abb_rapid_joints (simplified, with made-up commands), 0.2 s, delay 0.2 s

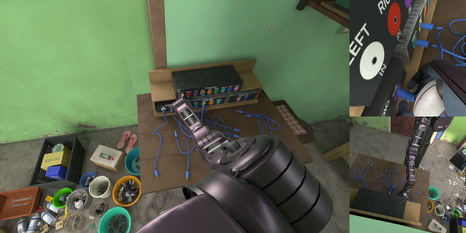R joints 20 22 6 56 -3 -56 133, 516 -437 40, 71 4 -71, -46 -74 -50, 12, tips 14 22 91, 14 57 92, 5 36 61, -8 34 55, -18 33 48. Torso joints 893. Base. Head -41 54. Camera 106 -51 745, 45 -38 -81, -65 -76 0
MoveAbsJ [19.5,21.7,6.4,55.8,-3.4,-56.4,132.9], v10, fine, tool0;
g_MoveTo 11.7;
Set_thumb [14.2,22.1,91.0];
Set_index [14.4,56.8,91.8];
Set_middle [5.2,36.0,61.4];
Set_ring [-8.2,33.6,55.3];
Set_little [-18.1,33.5,47.8];
Set_torso [893.4];
Set_base [0.0,0.0,0.0];
Set_head [-40.7,53.9];

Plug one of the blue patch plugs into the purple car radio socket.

MoveAbsJ [18.7,21.7,6.5,57.2,-3.2,-57.1,132.9], v30, fine, tool0;
g_MoveTo 10.6;
Set_thumb [14.2,22.7,90.4];
Set_index [14.6,56.1,92.1];
Set_middle [5.2,36.2,62.0];
Set_ring [-8.3,33.7,56.6];
Set_little [-18.2,32.5,50.2];
Set_base [0.1,0.0,0.0];
Set_head [-40.7,53.8];
